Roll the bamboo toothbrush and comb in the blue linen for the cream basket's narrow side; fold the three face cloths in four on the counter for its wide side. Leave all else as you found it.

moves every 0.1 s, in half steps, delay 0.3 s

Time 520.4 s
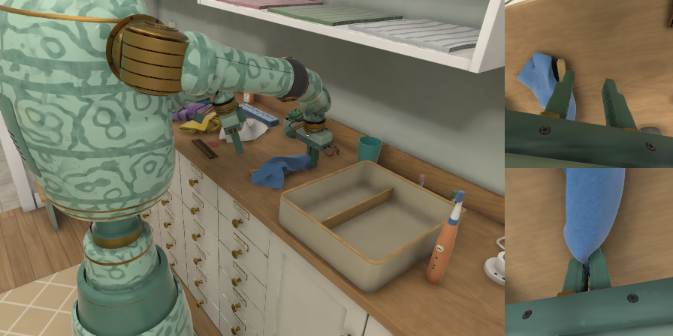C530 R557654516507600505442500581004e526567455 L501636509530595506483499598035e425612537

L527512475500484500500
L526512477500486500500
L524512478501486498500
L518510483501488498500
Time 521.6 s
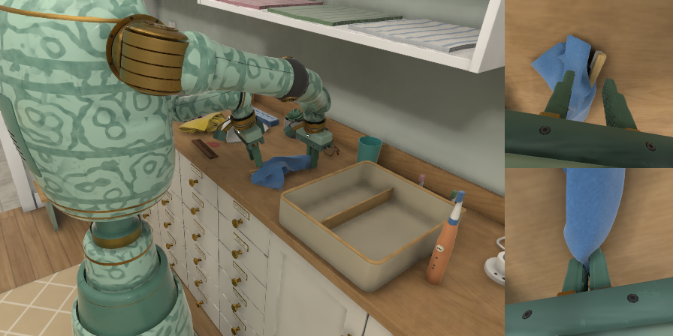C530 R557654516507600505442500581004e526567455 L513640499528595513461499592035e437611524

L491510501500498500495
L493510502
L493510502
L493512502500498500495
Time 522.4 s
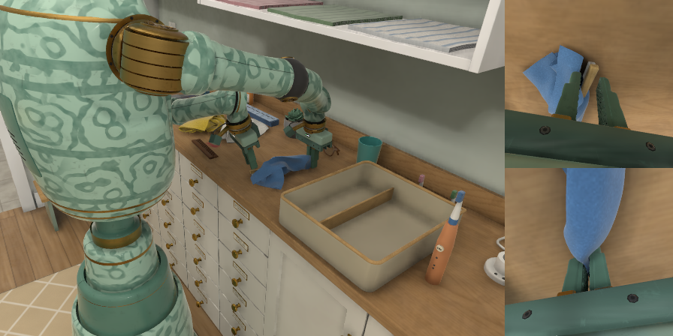C530 R557654516507600505442500581004e526567455 L509644499528595513458499591021e433613525

L498514499
L498514499
L500514500
L502512501
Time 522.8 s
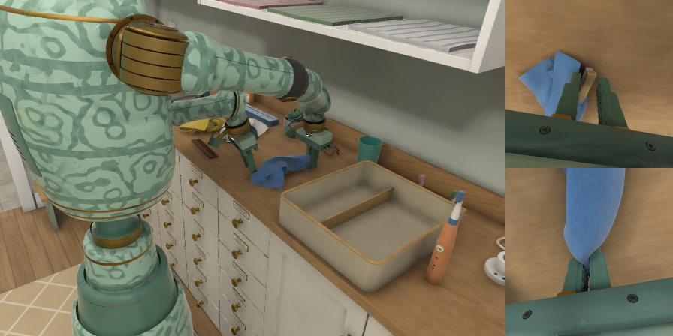C530 R557654516507600505442500581004e526567455 L509646499527595514458499591021e432613525

L502512501
L500514500
L500514500
L500500500
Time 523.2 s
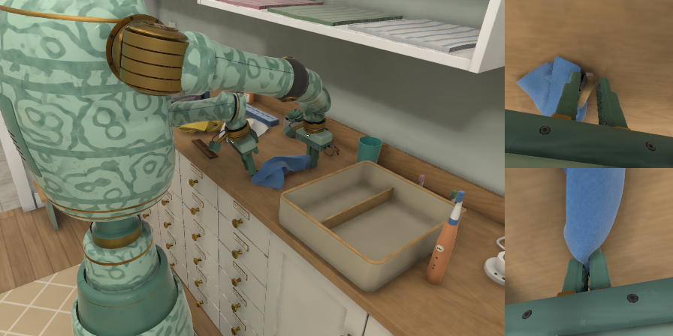C530 R557654516507600505442500581004e526567455 L509648500527595514458499591021e432613525

hold
hold
hold
hold
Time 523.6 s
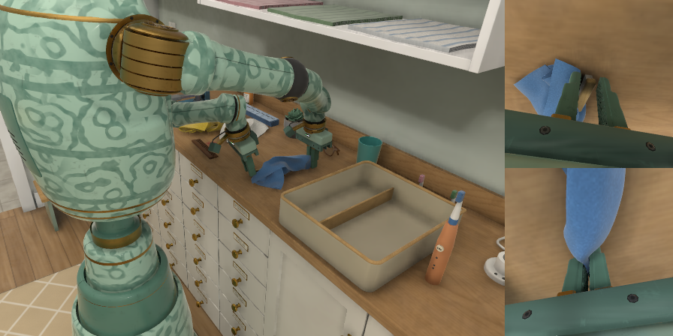C530 R557654516507600505442500581004e526566455 L509648500527595514458499591021e432613525

hold
L500506500
L500508500499498497500
L500508500
L500508500
L503508499
L503508499
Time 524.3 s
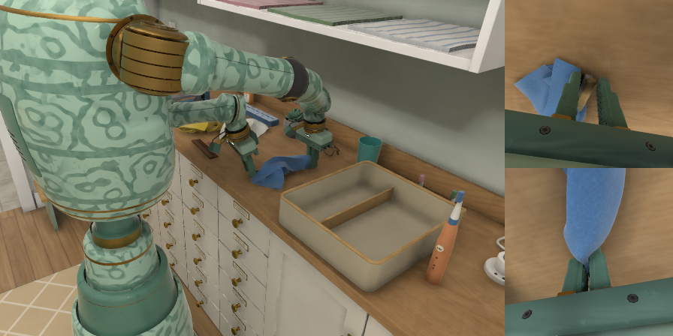C530 R557654516507600505442500581004e526567455 L509649500528595513457500590021e431613525

hold
hold
L500502500500500500495
hold
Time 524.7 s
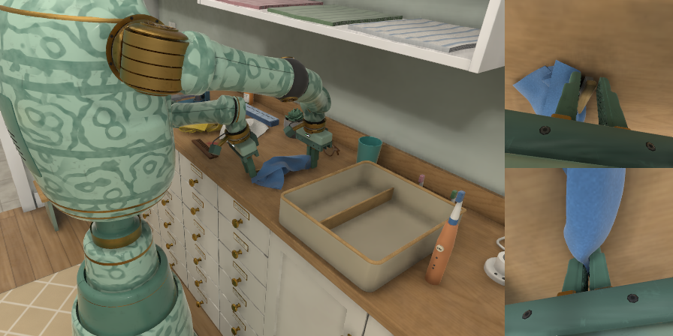C530 R557654516507600505442500581004e526567455 L509650500528595513457500590021e431613526

L500502500500500500495
hold
L500502500500500500496
hold
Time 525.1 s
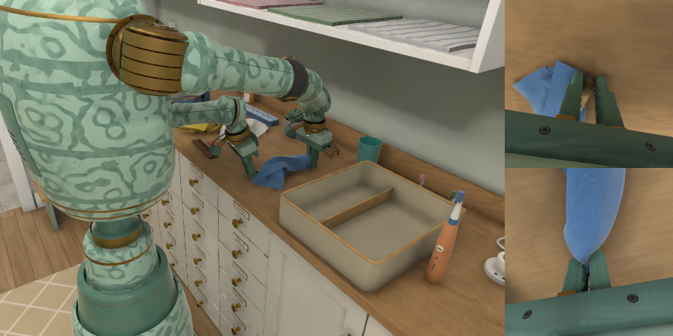C530 R557654516507600505442500581004e526567455 L509650500528595513457500590016e431613526

hold
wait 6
L493502496
L485500493
L483500493
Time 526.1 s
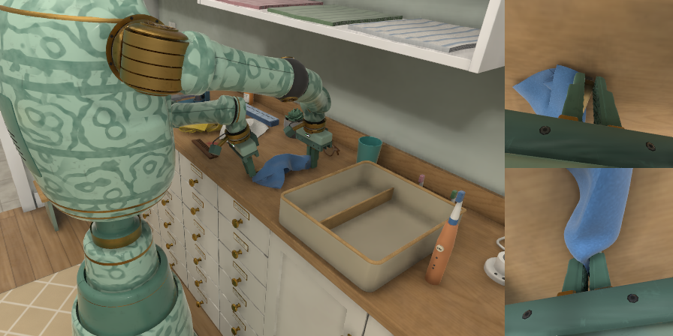C530 R557654516507600505442500581004e526567455 L509650500528595513457500590012e431613526

L484500491500502500500
L484500491
L483500493
L482500492
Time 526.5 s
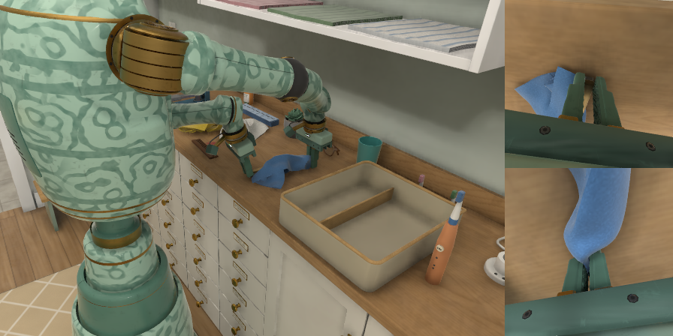C530 R557654516507600505442500581004e526567455 L507650499528595513457500590012e430614525

L479498493
L479498493499502502500
L477498495499504502500
L473498493500506500500
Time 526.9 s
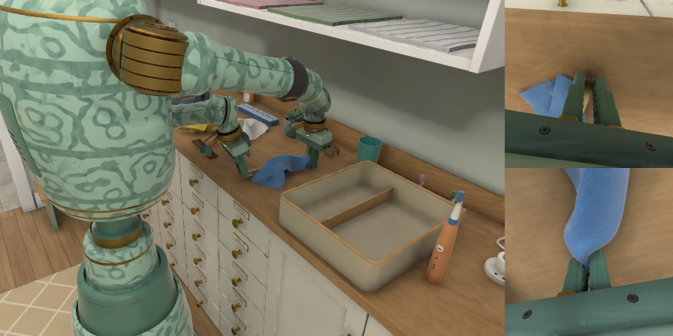C530 R557654516507600505442500581004e526567455 L502649497528595513458500591012e426616524

L470496495500510500500
L468496496500512500500e481504515
L468496500500512500500
L470494507500514500500
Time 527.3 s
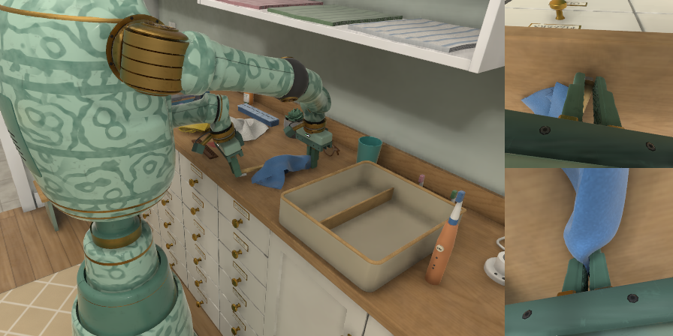C530 R557654516507600505442500581004e526567455 L497648495529595511461501592012e421618525

L474496510500514500500
L476496515502516501500
L479496520502518501500
L477496524500520500500
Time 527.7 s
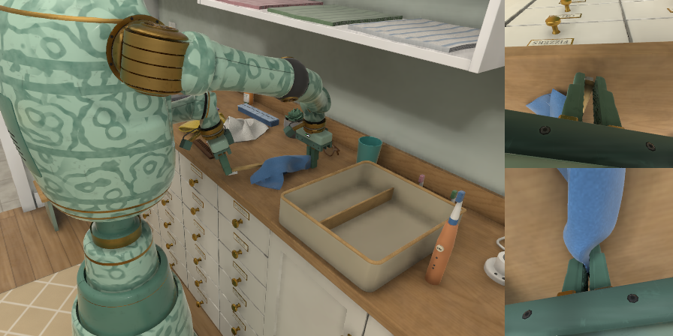C530 R557654516507600505442500581004e526566455 L490646496530595508471501596012e416618530

L477496526500520500500
L476496528500520500500
L478496531500518500500
L478498529500516500500
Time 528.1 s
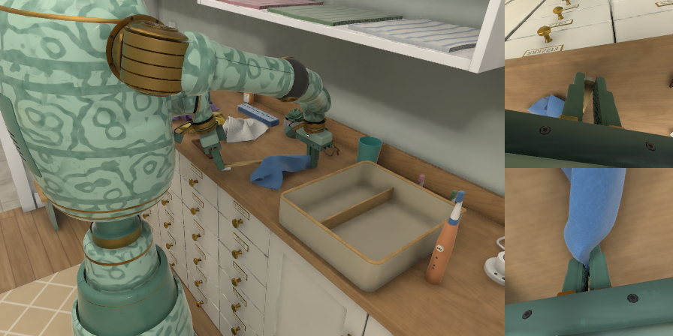C530 R557654516507600505442500581004e526567455 L485645500531595505485500599012e411616537

L479498527500516500500
L481496525500514500500
L483496526500510500500
L483498526500508500500
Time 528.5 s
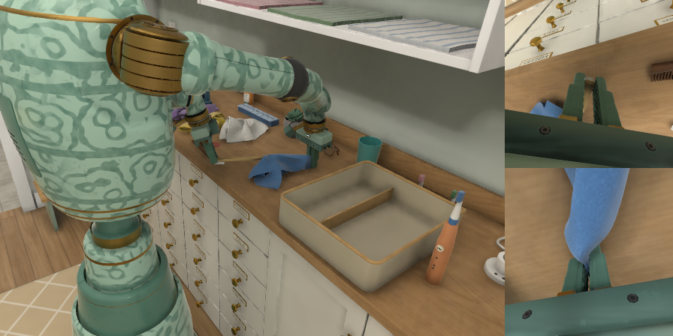C530 R557654516507600505442500581004e526567455 L480643507531595501499500600012e405613546

L486498525500506500500
L488498524500506500500
L491498522500506500500
L491498520500506500500
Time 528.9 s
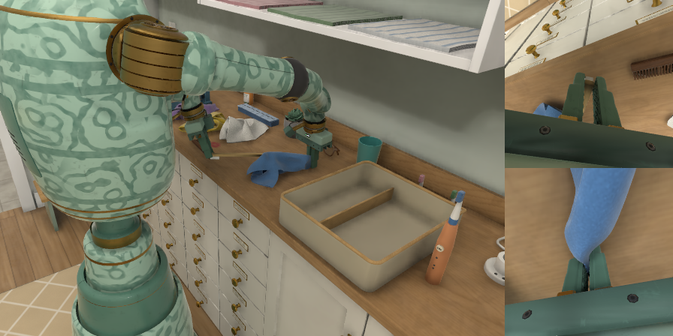C530 R557654516507600505442500581004e526567455 L476642512531595498506500600012e400610551

L491498520500506500500
L491498520500504500500
L492498518500504500500
L494500517500504500500
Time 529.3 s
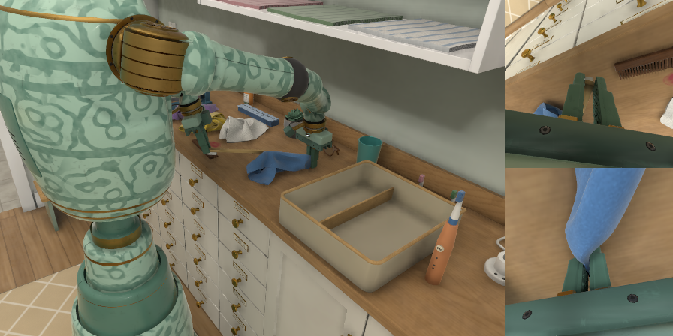C530 R557654516507600505442500581004e526567455 L475641517531595497511500599012e398608554

L495500515500504500500
L494500517500504500500
L495498515500504500500
hold
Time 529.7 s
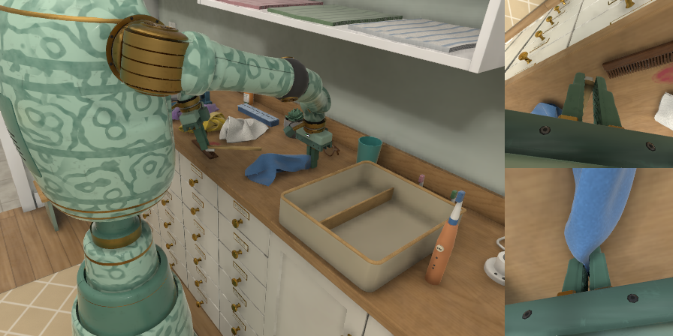C530 R557654516507600505442500581004e526567455 L473640521531595496514500599012e394605558

hold
hold
R500500500500500500516 L503504503500494500500
R500500500500500500536 L506504506500490500500
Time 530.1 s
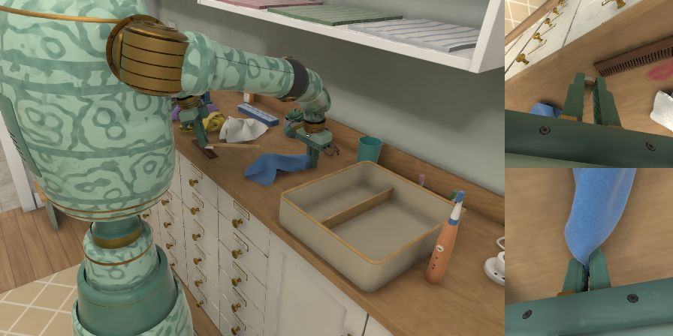C530 R557654516507600505442500581004e526567455 L472639523530595495517500599012e393604559

L508502507500486500500
R502500501500500500520 L508502507500486500500
L511504506500484500500
R499502502500500500515 L513504506500482500500
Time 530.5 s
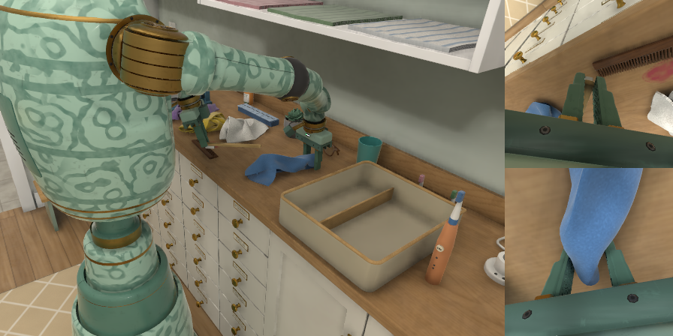C530 R557653516507600505442500581040e526566455 L473640524530595496511500599012e394604559

L514506509500478500500
R500500500500500500505 L515506511501476498500
R500492500 L517506512501476498500
R500484500 L518508510500474500500
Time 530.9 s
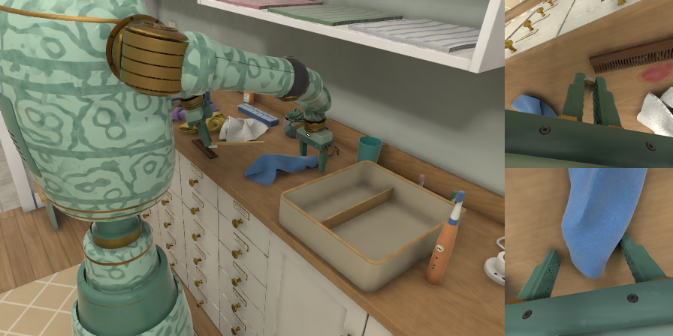C530 R557653516507600505442500581075e526566455 L476640526531595500498500600012e397605558

R499482497 L520508511500472500500
R499486497 L520510511500472500500
R499486497 L520510511500474500500
R497486497 L522512511500474500500
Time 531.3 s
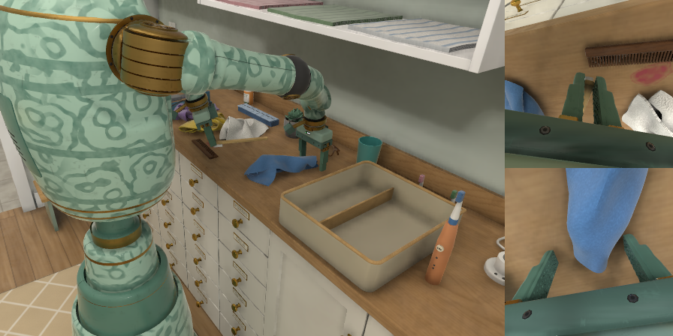C530 R557651516507600505442500581080e528563454 L480641528530595506479500598012e401607555

R497484495 L524514512500474500500
R496484494 L524518510500476500500
R494482494 L520520509500480500500
R494480492 L515520507501482498500
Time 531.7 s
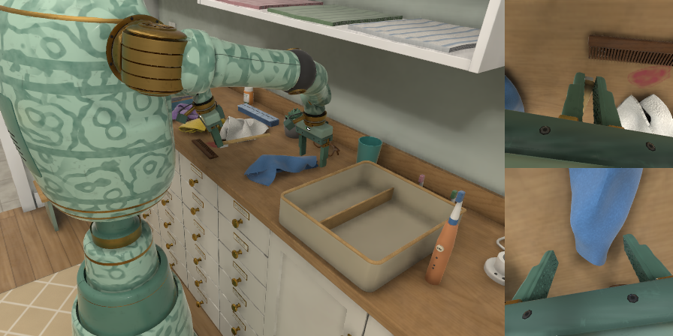C530 R557647516507600505442500581080e530561453 L484643531529595511461501592012e404609553

R495478490 L508518502501484498500
R493478489500500500496 L504518501502488501500
R492478487 L502518501502494501500
R492480487499500502496 L500520500500498500510
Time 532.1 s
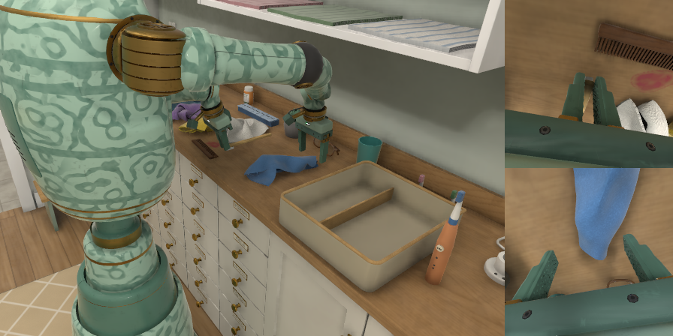C530 R556643514507600505442500581080e533555449 L489647533526595516446501584012e408611549

R492482485 L498512499500500500508
R490480484499500502497 L498506499500500500512
R490482480
R490482480499500502497 L500502500500500500518
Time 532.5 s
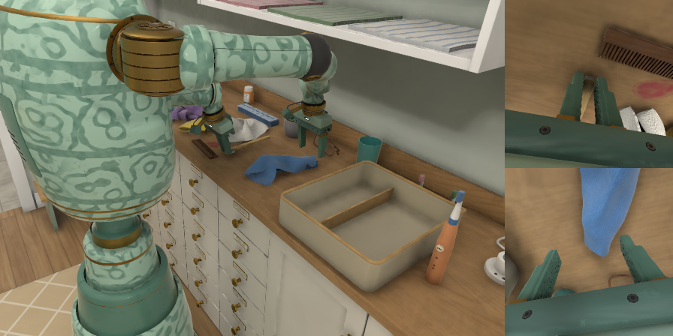C530 R554638511507600505442500581072e536550445 L489650533525595518442500581021e409612548

R492486479 L498492499
R492488480497500501497 L497482497500500500504
R492490480 L496470492
R491490482499500502500 L497460489500500500506
